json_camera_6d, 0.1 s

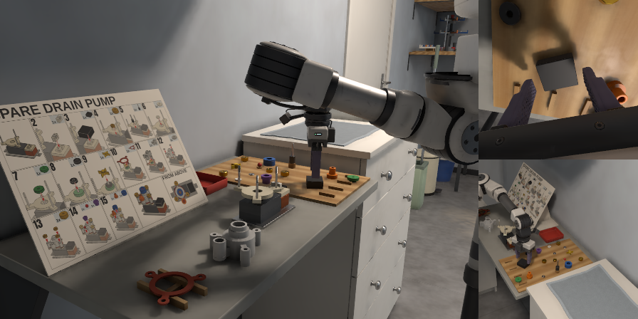R 201 27 1116, 0 97 25, 12 -25 96, 62. Base. Camera 363, 1 -97 -26
{"arm": {"position": [0.201, 0.027, 1.116], "rotation": [-0.992, -0.032, 0.119, 0.124, -0.249, 0.961], "gripper": 0.062}, "base": [0.000, 0.000, 0.000]}

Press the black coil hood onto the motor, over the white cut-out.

{"arm": {"position": [0.201, 0.027, 1.116], "rotation": [-0.992, -0.032, 0.120, 0.124, -0.249, 0.960], "gripper": 0.062}, "base": [0.000, 0.000, 0.000]}
